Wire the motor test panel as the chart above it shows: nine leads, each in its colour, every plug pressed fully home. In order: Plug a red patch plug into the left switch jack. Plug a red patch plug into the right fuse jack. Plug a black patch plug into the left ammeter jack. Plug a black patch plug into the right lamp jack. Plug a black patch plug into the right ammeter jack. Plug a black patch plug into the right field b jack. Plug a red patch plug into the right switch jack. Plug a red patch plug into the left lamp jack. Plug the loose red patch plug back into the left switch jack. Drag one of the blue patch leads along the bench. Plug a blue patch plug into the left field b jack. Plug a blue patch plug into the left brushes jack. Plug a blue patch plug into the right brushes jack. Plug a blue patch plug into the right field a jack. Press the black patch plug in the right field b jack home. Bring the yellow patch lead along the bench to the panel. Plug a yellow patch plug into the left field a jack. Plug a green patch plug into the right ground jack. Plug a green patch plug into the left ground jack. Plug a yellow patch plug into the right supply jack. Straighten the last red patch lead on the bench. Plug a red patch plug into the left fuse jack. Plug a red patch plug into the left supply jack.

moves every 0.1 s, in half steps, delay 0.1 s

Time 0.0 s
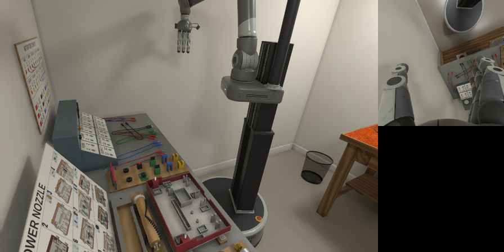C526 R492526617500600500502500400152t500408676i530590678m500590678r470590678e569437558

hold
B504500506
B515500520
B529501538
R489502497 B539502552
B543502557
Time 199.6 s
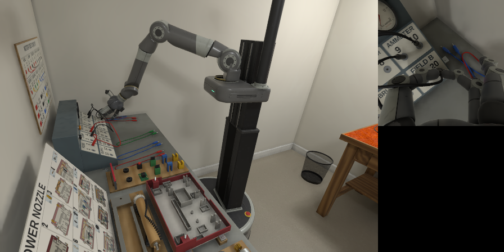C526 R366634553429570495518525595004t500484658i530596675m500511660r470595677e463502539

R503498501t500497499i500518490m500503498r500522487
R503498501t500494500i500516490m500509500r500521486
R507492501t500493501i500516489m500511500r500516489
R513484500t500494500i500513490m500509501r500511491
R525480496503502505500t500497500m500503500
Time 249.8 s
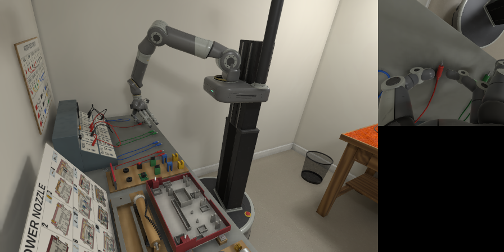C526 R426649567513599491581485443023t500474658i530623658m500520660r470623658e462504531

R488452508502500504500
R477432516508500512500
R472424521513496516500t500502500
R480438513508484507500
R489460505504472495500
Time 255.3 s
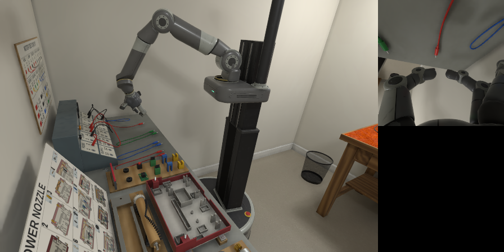C526 R423632566519587546422485561020t500477658i530624657m500520660r470624657e468490522

R498550501520522483500e468604481
R501550502520522483500e470616490
R499548503519520484500
R500542500512512489500
R502532499
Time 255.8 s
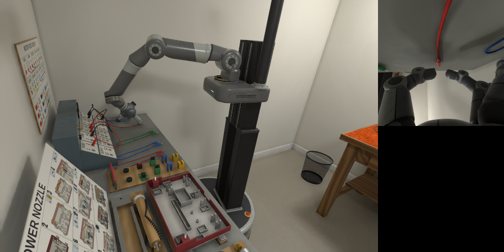C526 R423646566543573554434485573020t500477658i530624657m500520660r470624657e460520518

R503524501
R500520500
R497514499
R500508500
R500508500t500504501m500495500
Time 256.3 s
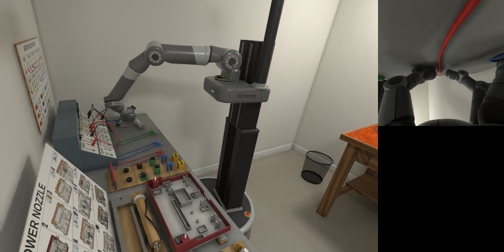C526 R423650566543572554434485573019t500478657i530624657m500520660r470624657e459528518

Rt500503501
Rt500503501m500495500
Rt500503501m500495500
Rm500495500
Rt500503501m500495500
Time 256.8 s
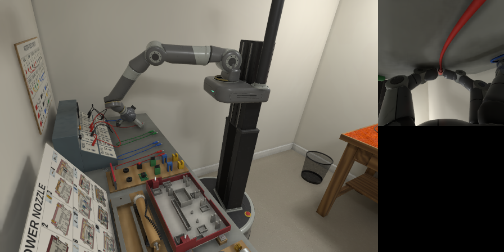C526 R423650566543572554434485573009t500482657i530624657m500514660r470624657e459527518

Rt500503501m500495500
Rt500503501m500501500
Rt500499500m500498499
Rt500501499i500496504m500495497r500495504
R499502503i500493506m500494497r500493506
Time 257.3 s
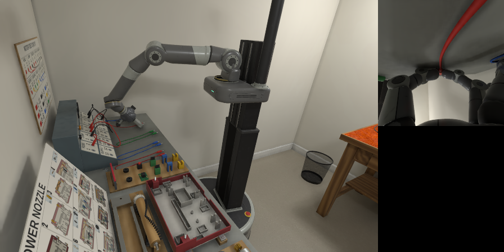C526 R423651566543572554434485573005t500484657i530624657m500512660r470624657e459528518

R501494502i500493506r500493506
R501486502t500502500i500492506r500492506
R500478500i500492506m500497499r500492506
R500474500i500492506r500492505
R500472500t500502499i500494504r500494504
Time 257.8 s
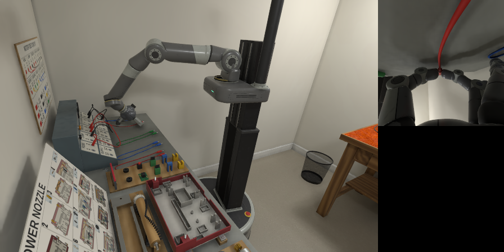C526 R423647566543572554434484573005t500483658i530613666m500511660r470613666e459525518

R500478500i500497502r500497502
Ri500499500
hold
Ri500501499r500501499
hold
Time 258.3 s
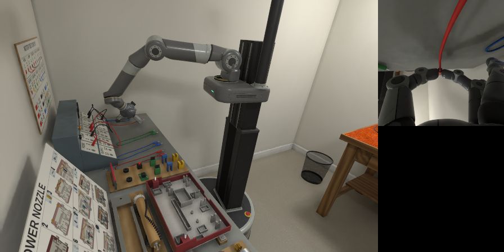C526 R423644566543572554434484573005t500483658i530609668m500511660r470609669e460521517

R501498502t500503498m500494497
Rt500505497i500497502m500491495r500497502
R500494500t500506496i500492505m500490494r500493504
R500490500t500507496i500492505m500489494r500492505
R500484500i500492505r500492505
R500478500i500493503r500492504
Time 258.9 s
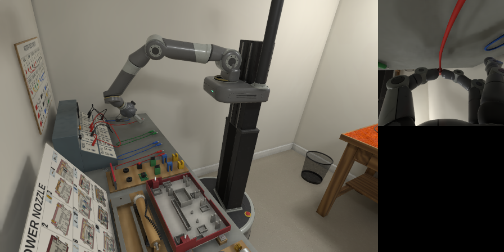C526 R423642566543572554434484573004t500483658i530604672m500511660r470604671e460520517

R496462493497502504500
R495446482491508509500i500496502r500495502
R491436473488512515500t500508496i500497501m500488493
R490440471483516520500
R491446469480520522500t500507496i500498501m500489494r500498501
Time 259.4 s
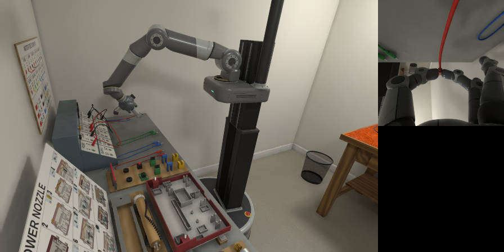C526 R422631563540578548439484577004t500483658i530596675m500511660r470596676e462506518

R490448467479522520500m500488494
R490448467479522520500t500509495m500486492
R488450463479522520500t500508495i500499500m500487492
R488450463479522520500t500509495m500486492e532436540
R489452461476522519500t500510494m500484490e533440539
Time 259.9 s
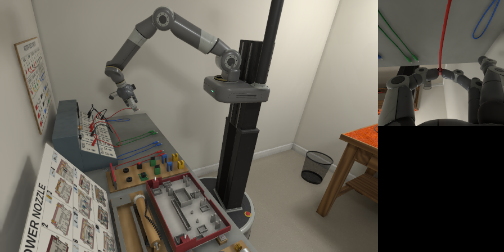C526 R419616553530592525458490590004t500483658i530594676m500511661r470594676e470485525

R490454463478524518500t500509495m500486492e534448532
R488454459478524518500t500510494m500484490
R487454457477524516500m500485491
R489456456479524515500m500484490
R488458454480526514500t500512493m500482488
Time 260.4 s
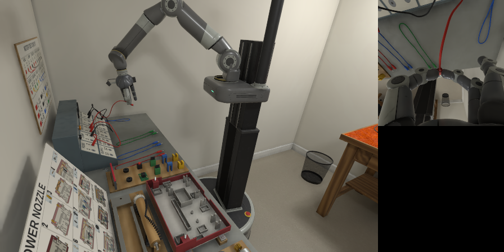C526 R415603541516599499480504598004t500483658i530594676m500511661r470594676e479471534

R488458450480528513500t500511493m500483489
R488460446480528513500m500482488
R487462444480528513500t500513492m500480487
R487464444481528512500t500514491m500478485
R485468440483530511500i500501500
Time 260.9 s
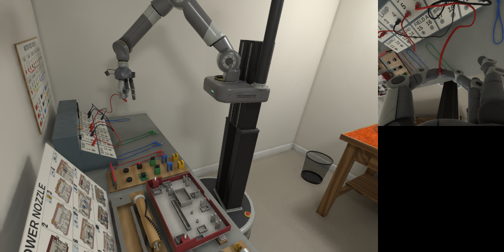C526 R412592526500598479504521598004t500483658i530594676m500511661r470594676e488462536

R486472438484530513500
R486478433486532512500
R488484432488532511500
R487490430488532513500
R489500429492532515500
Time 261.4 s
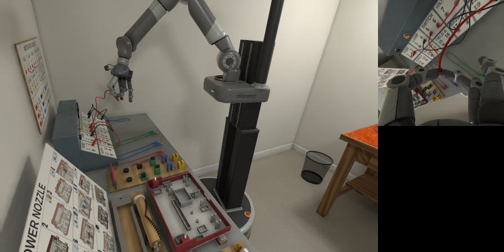C526 R407585508482593469530536589004t500483658i530595676m500511661r470594676e494456533

R489508429496530518500
R490516431499528521500
R490524437503528523500
R491530444506526526500
R493534447512522528500
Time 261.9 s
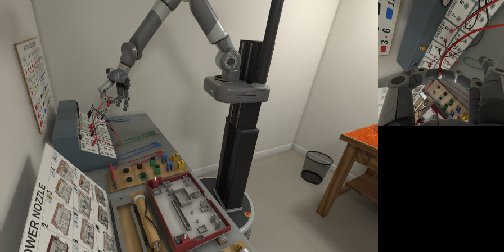C526 R403588489457587474546546576004t500483658i530595676m500511661r470594676e496454524

R493536452515520528500
R493538456517518529500e479534428
R494540462521516528500
R495540464523514527500
R493542470523514527500
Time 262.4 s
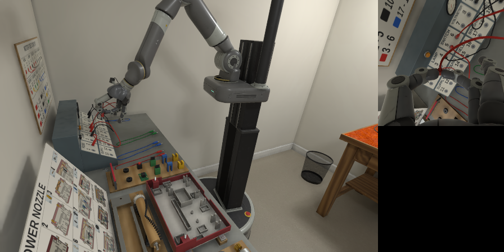C526 R401598477434575495548548573004t500483658i530595676m500511661r470594676e492462507

R494542474525514528500
R494542474527512527500
R493542472526512525500
R493544477528514524500
R492546480527514522500
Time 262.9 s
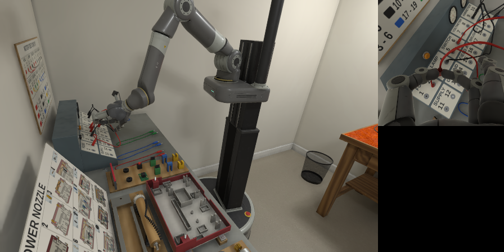C526 R398608470419556519547542578004t500483658i530595676m500511661r470594676e489481482

R490544480526512520500
R490538485523510518500
R492532488518508513500
R491526491514506511500t500513492i500499500m500480487
R493518495510504506500t500511494m500481489
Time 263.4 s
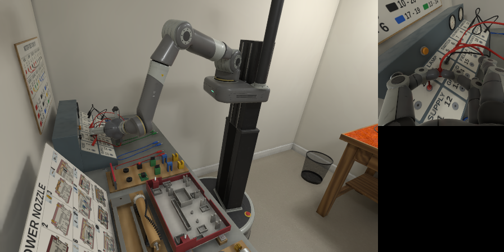C526 R396619466414535538549533581004t500483658i530595676m500511661r470594676e489505465

R496510497t500513493m500479487
R499506498501500502500t500514492m500477485
Rt500515491m500476484
Ri500501500
hold
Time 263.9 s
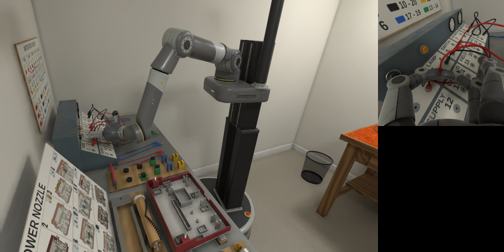C526 R395620466414530541550532581004t500484658i530594676m500511661r470594676e490511463

R495500503
R488498508
R487502509
R486506507
R487508502
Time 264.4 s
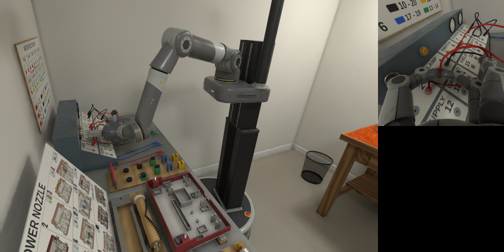C526 R394620467414530541550532581004t500484658i530595676m500510661r470594676e489511463

R492508497t500515491i500499500m500477484
R496508497t500511494i500498501m500482489r500498501
R497510499t500508496i500497501m500487493
R497510499t500509495i500499501m500486491r500499500
R495512498t500510494i500501500m500484490
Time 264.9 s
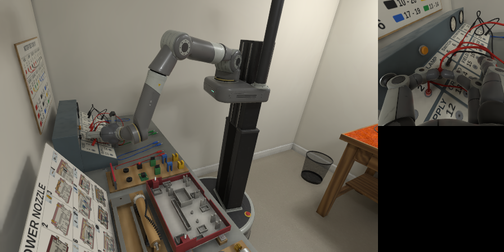C526 R392622467414530541550531581004t500484659i530593677m500510661r470593677e488513464

R495510498t500512493m500482488r500501499
Rt500513493m500479487
Rt500514491m500477485r500502500
Rt500516490m500476483r500501500
hold
